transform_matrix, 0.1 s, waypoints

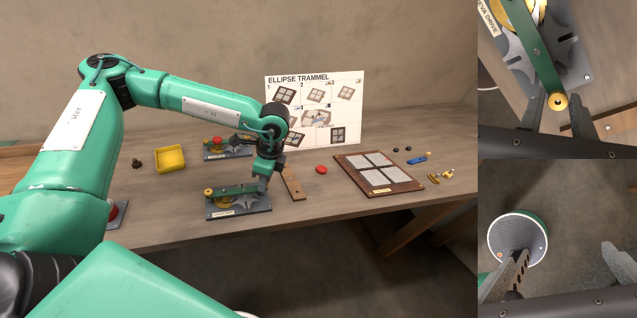R 340 -450 1261, 0 0 -100, 0 -100 0, 110. L 486 110 919, 0 0 -100, 100 1 0, 31. Base. Head 24 41. Camera 130 33 1331, 68 31 -66, 41 -91 0
right matrix: 1.000 0.000 -0.002 0.340 0.000 -1.000 0.003 -0.450 -0.002 -0.003 -1.000 1.261; gripper: 0.110
left matrix: -0.007 1.000 -0.001 0.486 1.000 0.007 0.005 0.110 0.005 -0.001 -1.000 0.919; gripper: 0.031
base: 0.000 0.000 0.000
head: 0.421 0.721

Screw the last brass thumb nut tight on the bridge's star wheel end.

right matrix: 1.000 0.000 -0.001 0.340 0.000 -1.000 0.002 -0.450 -0.001 -0.002 -1.000 1.261
left matrix: -0.488 0.873 -0.001 0.486 0.873 0.488 0.006 0.110 0.006 0.002 -1.000 0.920
head: 0.406 0.720
